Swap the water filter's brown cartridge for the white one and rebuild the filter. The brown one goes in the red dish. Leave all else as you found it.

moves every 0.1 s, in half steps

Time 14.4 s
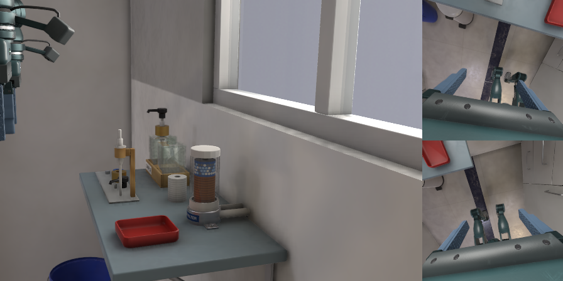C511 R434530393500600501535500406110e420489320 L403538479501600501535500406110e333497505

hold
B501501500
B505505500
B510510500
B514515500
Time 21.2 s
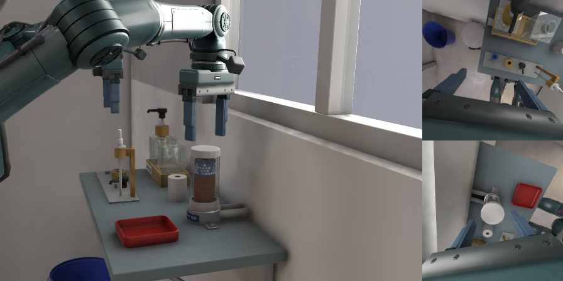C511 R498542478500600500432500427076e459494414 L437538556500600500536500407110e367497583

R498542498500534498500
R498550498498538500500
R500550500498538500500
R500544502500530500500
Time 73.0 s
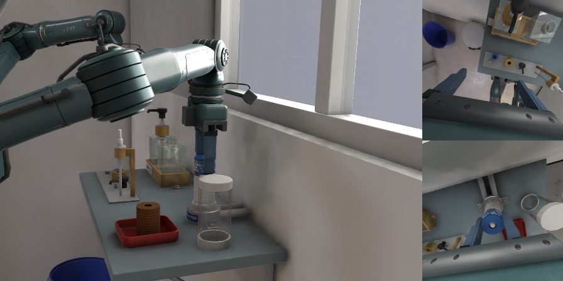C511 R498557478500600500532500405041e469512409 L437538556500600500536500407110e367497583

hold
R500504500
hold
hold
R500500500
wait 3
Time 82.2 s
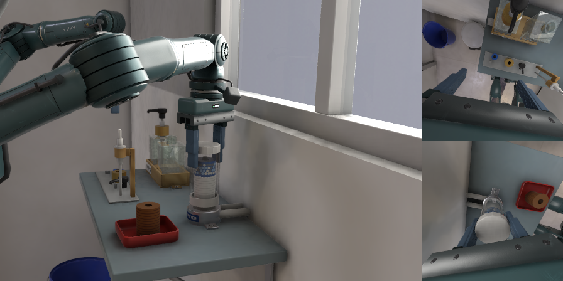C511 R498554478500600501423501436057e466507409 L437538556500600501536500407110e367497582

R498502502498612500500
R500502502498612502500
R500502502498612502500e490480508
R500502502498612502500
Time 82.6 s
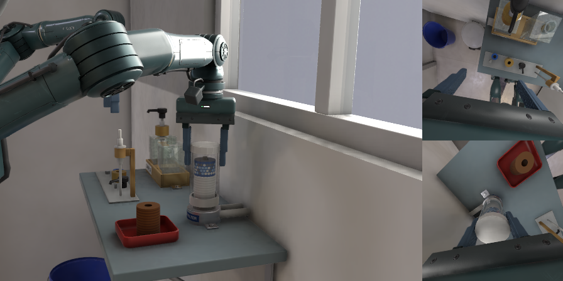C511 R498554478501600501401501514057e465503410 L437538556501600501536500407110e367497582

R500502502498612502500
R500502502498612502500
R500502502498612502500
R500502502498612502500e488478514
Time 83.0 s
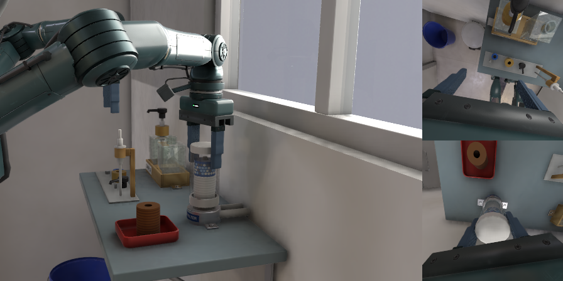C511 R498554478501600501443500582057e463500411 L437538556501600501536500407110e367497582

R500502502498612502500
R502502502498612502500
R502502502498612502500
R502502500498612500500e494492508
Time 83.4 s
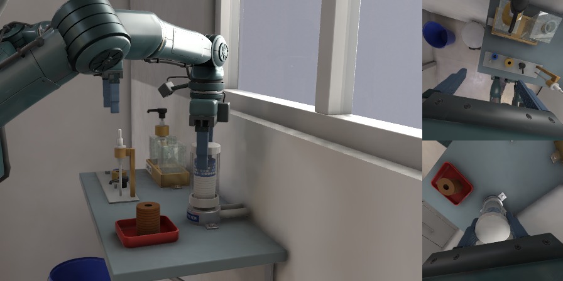C511 R498554478500600501522499598057e460495413 L437538556501600501536500407110e367497583

R502500500498612500500
R502500500498610500500e502502502
R502500500498590502500
R502500500498566502510
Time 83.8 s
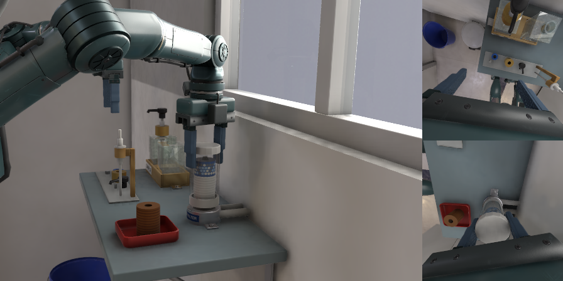C511 R498554478501600501581499559058e460495413 L437538556501600501536500407110e367497583

R500500498498540502509
R500500500498514502500
R500500500498478500500
R500500500500444500500
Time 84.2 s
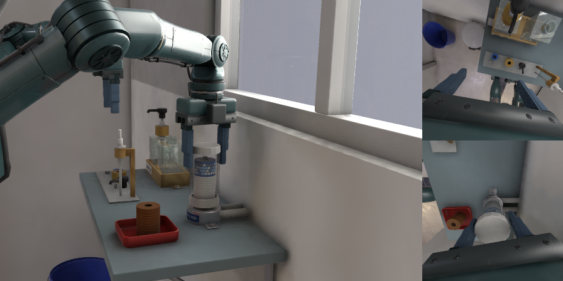C511 R498554478500600500581500559066e460495414 L437538556501600500536500407110e367497583

R500500500502414500500
R500500500502396500500
R500500500500390500500
R500500500500388500500
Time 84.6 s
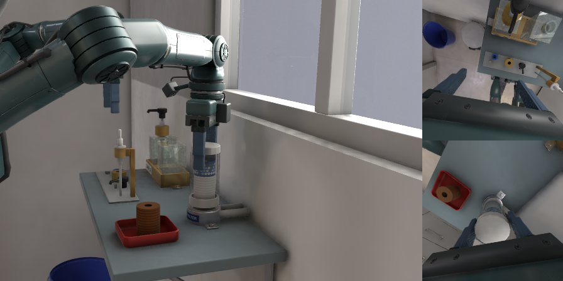C511 R498554478500600500518500598066e462499412 L437538556501600500536500407110e367497583

R500500500502388500500e510516494
R500500498500388502500
R500500500500388500500
R500500500502388500500
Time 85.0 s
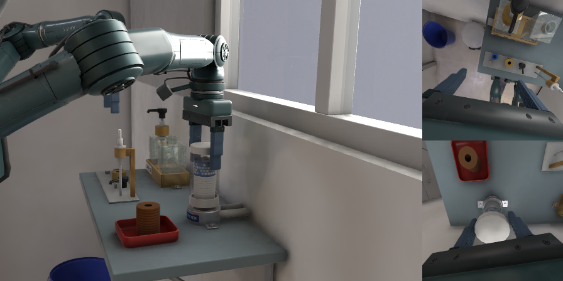C511 R498554478500600500439500579066e464503411 L437538556500600500536500407110e367497583

R500500500502388500500
R500500500500388500500e506512498
R500500500500388500500
R500500500500388502500
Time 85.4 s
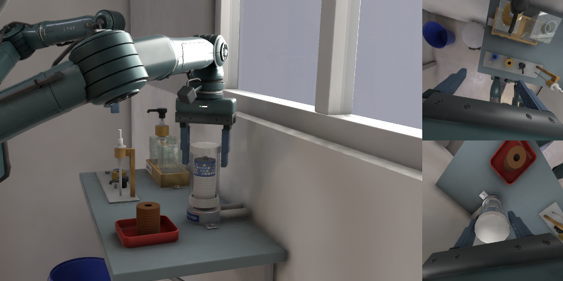C511 R498554478500600500400500509066e466506410 L437538556501600500536500407110e367497583

R502500500502388502500
R500500500502388500500
R500500500500388500500e504512500
R500502500500388500500
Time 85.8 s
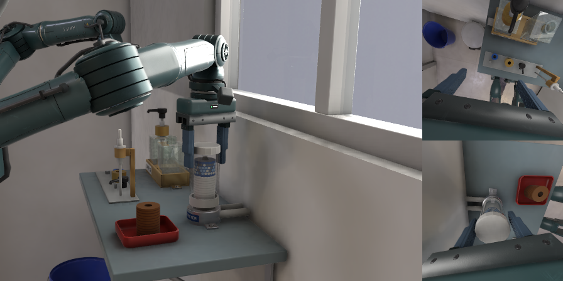C511 R498554478500600500426500432066e468510410 L437539556500600500536500407110e367497583

R500500502502388500500
R500500500502388500500e504508500
R500500498500388500500
R500500500500390500500
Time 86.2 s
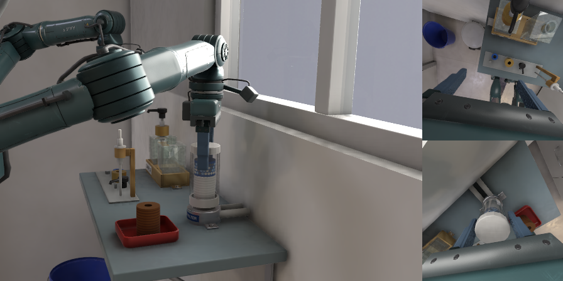C511 R498554478500600500500500400066e469512409 L437538556500600500536500407110e367497582

R500500500500404500500
R500500500500424500480
R500500500500454502500
R500500500500478500500
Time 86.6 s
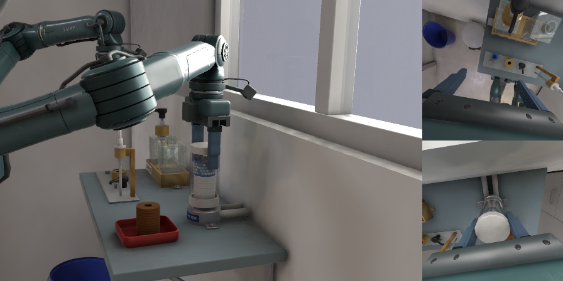C511 R498554478500600500546500411058e469514410 L437538556501600500536500407110e367497582

hold
hold
hold
hold
R502500500500530500500
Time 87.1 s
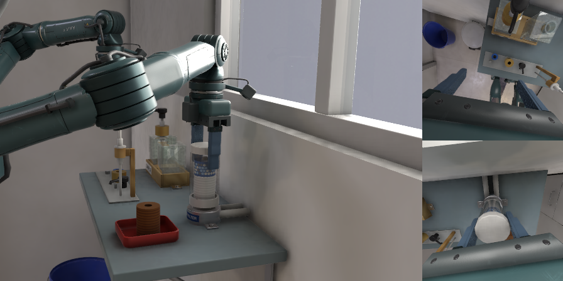C511 R498554478500600500545500411058e469514410 L437538556501600500536500407110e367497582

R502500500500560500500
R502502500498586500500e496486502
R502502500498604500500
R502502500498612500500
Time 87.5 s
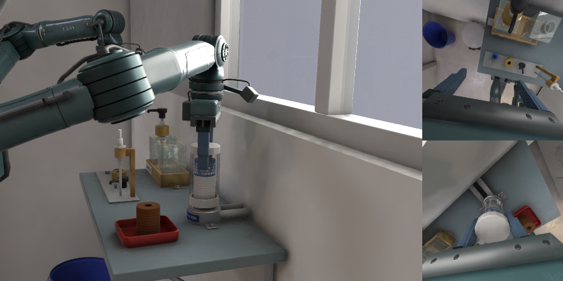C511 R498554478500600501480501402058e469512409 L437538556501600501536500407110e367497583

R502502500498612500500
R500502500498612500500e492482502
R500502500498614500500
R500502500498614500500
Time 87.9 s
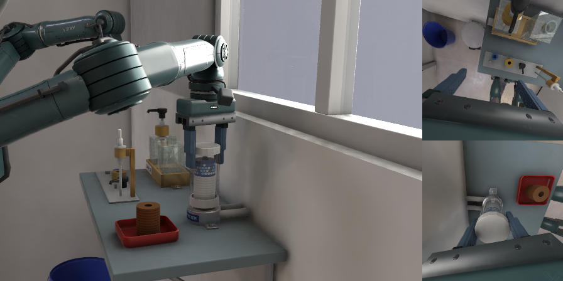C511 R498554478500600501414501449058e468509409 L437538556500600500536500407110e367497583

R500502500498612502500
R500502500496612502500
R500502500496612502500
R500502500498612502500e490478508
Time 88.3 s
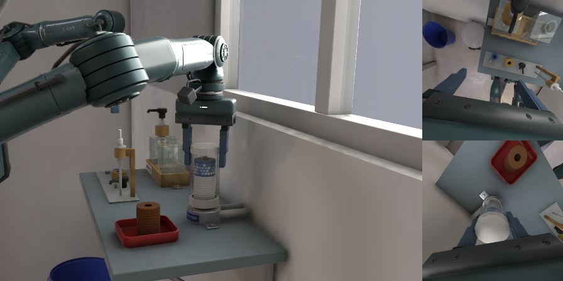C511 R498555478501600500404501528058e466507410 L437538556501600501536500407110e367497583

R500502500498612502500
R500502500498612502500
R500502500500612500500
R500502500500612500500
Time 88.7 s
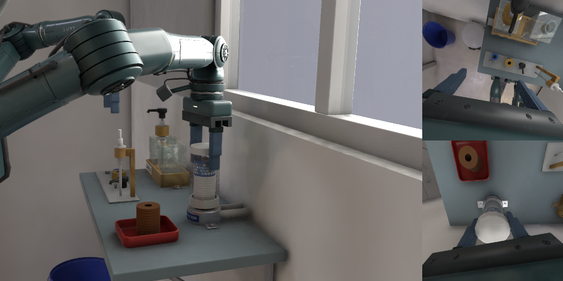C511 R498555478500600500456500590058e464503410 L437538556501600500536500407110e367497583

R500502500498612500500
R500502500498612500500
R500502500498614500500e486478510
R500502500498614500500
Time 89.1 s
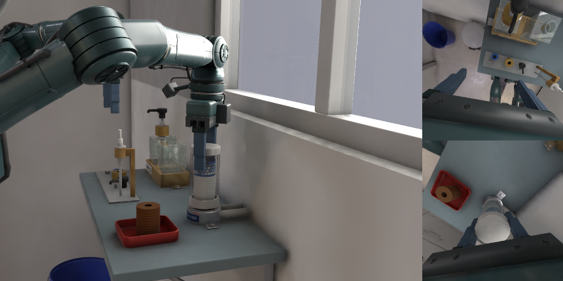C511 R498555478500600501537499593058e462499411 L437539556500600501536500407110e367497582

R500502500498610500500
R500502500498594500500
R500502500496574502510
R500502500498546502508
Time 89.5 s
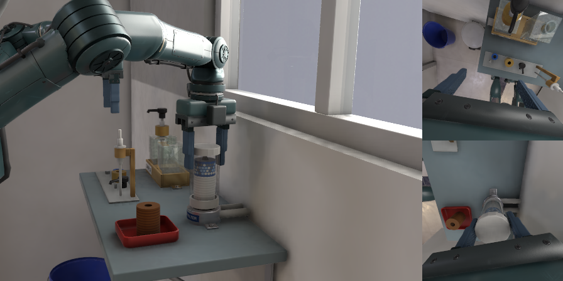C511 R498555478500600500585500553066e460496413 L437538556500600500536500407110e367497582

R500500500498518500500
R500498500500478500500
R500500500500444500500
R502500500500416500500e508510496
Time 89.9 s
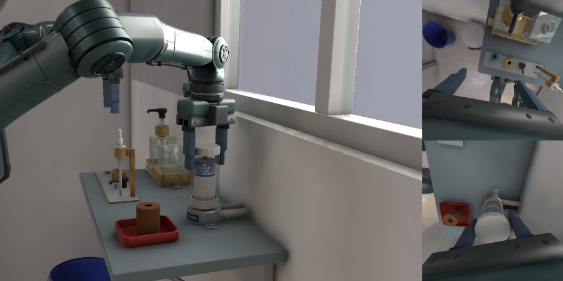C511 R498555478500600500571500571066e461497413 L437538556500600500536500407110e367497582

R500500500500396500500
R500500500502388500500
R500502500502388502500
R500500500500388500500
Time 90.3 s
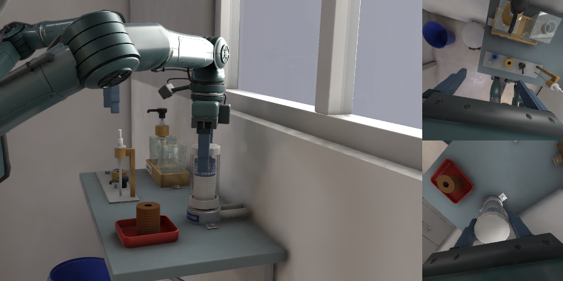C511 R498555478499600500497500600066e463500411 L437538556501600501536500407110e367497583

R500498500500388500500
R500500500502388500500e508514496
R502500498502388500500
R500500500502388500500
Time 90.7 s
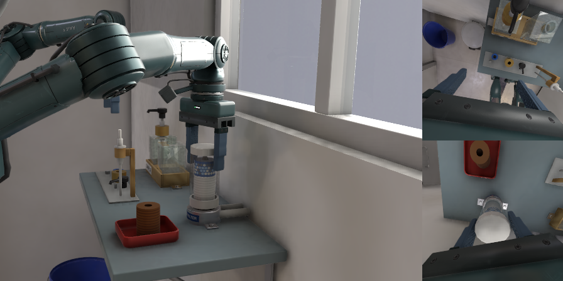C511 R498555478500600500424500565066e465504410 L437538556500600500536500407110e367497583

R500500500500388500500
R500500500500388500500
R500500500500388502500e506512500
R500500500500388502500
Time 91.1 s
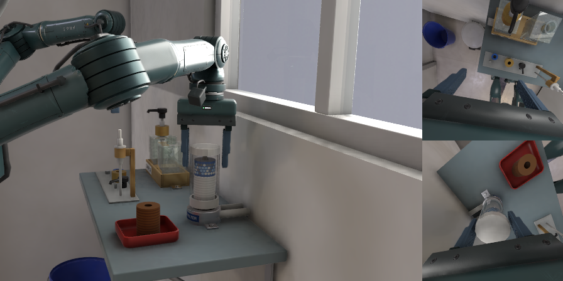C511 R498555478500600500401500488066e467508410 L437538556501600501536500407110e367497583

R500500500502388500500
R500500500502388500500
R500500500500388500500
R500500500500388502500e504510502
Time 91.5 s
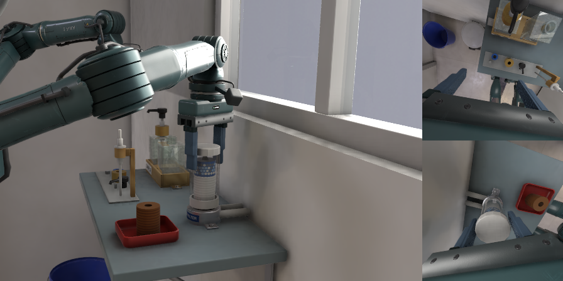C511 R498555478500600500442500418066e468511410 L437538556500600500536500407110e367497583

R500502500500388502500
R500500500502388500500
R500500500502390500500
R500500500500406500500
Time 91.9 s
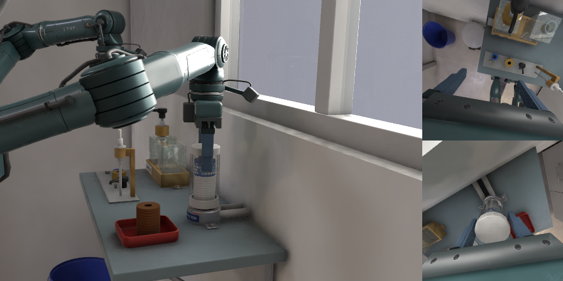C511 R498555478500600500519500402066e469514409 L437538556501600500536500407110e367497583

R500500500500426500480
R500500500500454500500
R500500500500478500500
R500500500500492500500
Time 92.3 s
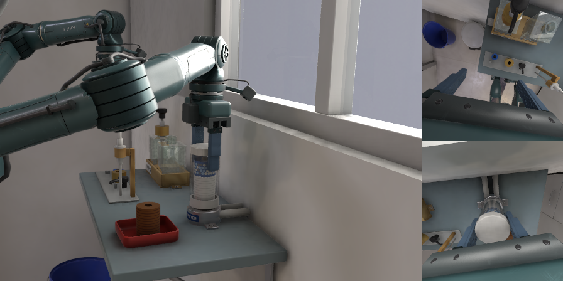C511 R498555478500600500547500412057e470515410 L437538556500600500536500407110e367497583

hold
hold
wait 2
R500500500500530500500e496490500
R500500500498562500500
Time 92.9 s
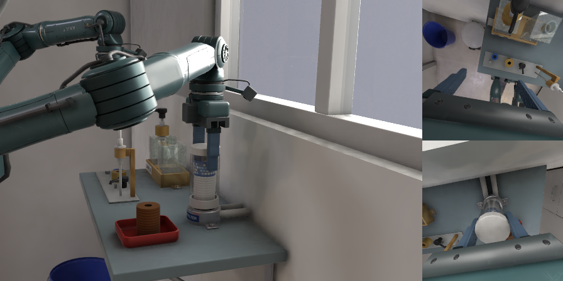C511 R498555478500600500534500406057e469514409 L437539556500600500536500407110e367497583

R500502500498586500500
R500502500498602500500
R500502500498610500500
R500502500498612500500e494484502
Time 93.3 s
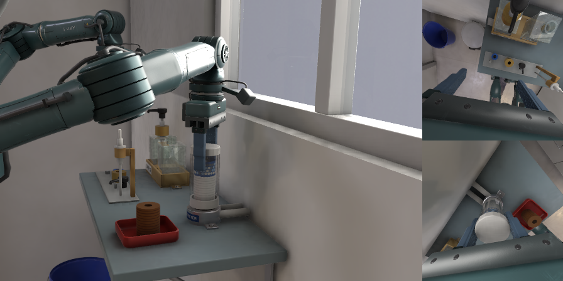C511 R498555478500600501461501408057e469513409 L437538556501600501536500407110e367497582

R500502500498612500500
R500502500498612500500
R500502500498612500500
R500502500498612502500e494482508
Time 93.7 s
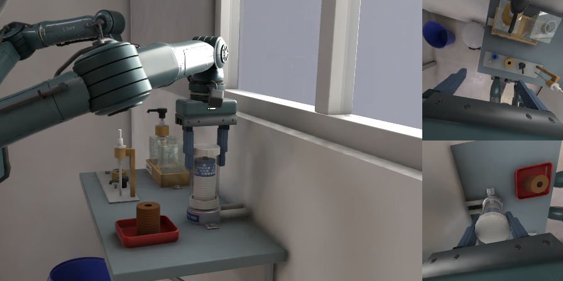C511 R498555478500600501406501467057e468510409 L437538556501600501536500407110e367497582

R500502500498612502500
R500502500498614502500
R500502500498614502500
R500502502498612502500
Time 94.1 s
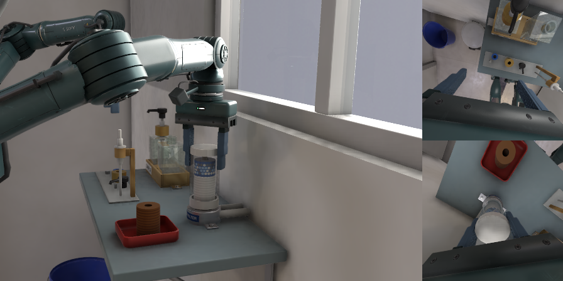C511 R498555478500600500412500548057e466506410 L437538556501600501536500407110e367497583

R500502502498612502500
R500502502498612500500e490480506
R502502500498612500500
R502502500498612500500
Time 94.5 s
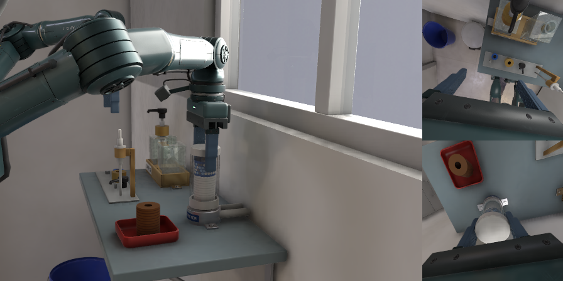C511 R498555478500600500476499597057e464502411 L437538556501600501536500407110e367497583

R502502500498612500500
R502502500498612500500e486478510
R502502500496612500500
R502502500496610500500
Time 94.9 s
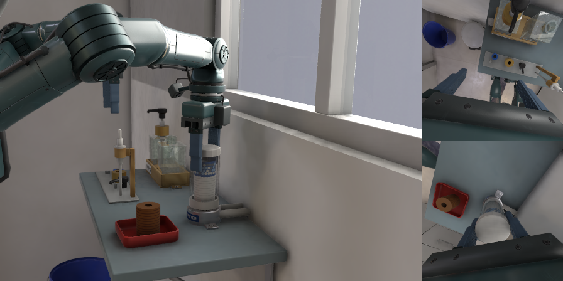C511 R498555478500600501555499584057e462498412 L437538556501600500536500407110e367497583

R500502500496596500500
R500502498496576500510
R500502498496548502509
R500502500498518502500
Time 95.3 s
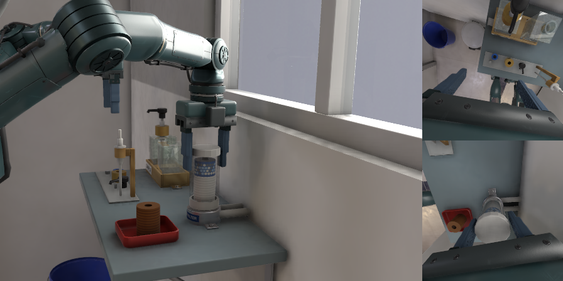C511 R498556478500600500587500549066e460496413 L437538556500600500536500407110e367497582

R500500500500478500500
R500500500500442500500
R500500500500414500500
R500500500500398502500
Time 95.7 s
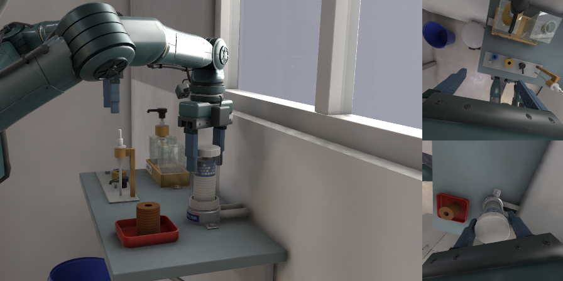C511 R498556478500600500556500583066e461498412 L437538556500600500536500407110e367497582

R500500500500390502500e508514494
R500498500502388500500
R500498500502388500500
R500500500502388500500
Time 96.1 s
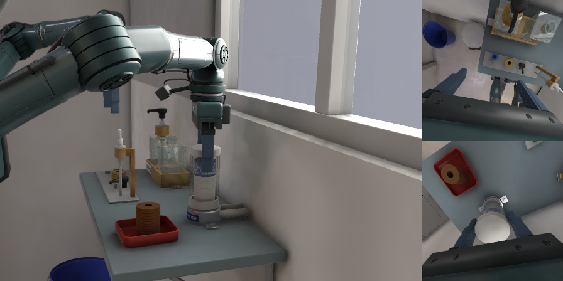C511 R498555478500600500477500597066e464501411 L437538556501600501536500407110e367497583

R502502500502388500500
R500500500500388500500
R500500500500388500500e506512500
R500500500500388502500
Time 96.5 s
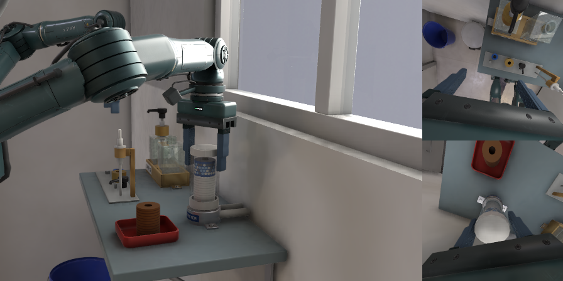C511 R498555478500600500412500548066e466505410 L437539556500600500536500407110e367497583

R500500498502388502500
R502500500502388500500
R500500500502388500500
R500500500500388500500
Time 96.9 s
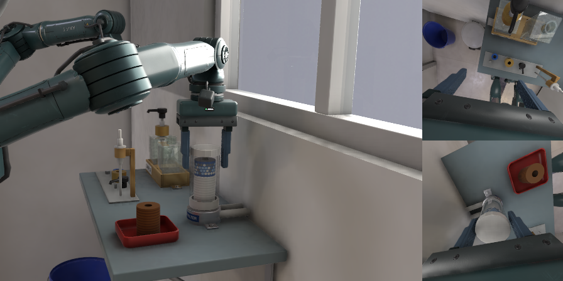C511 R498555478500600500405500468066e467509409 L437538556501600500536500407110e367497583

R500500500500388500500e504508500
R500500500500388500500
R500500500500388502500
R500502500500388502500
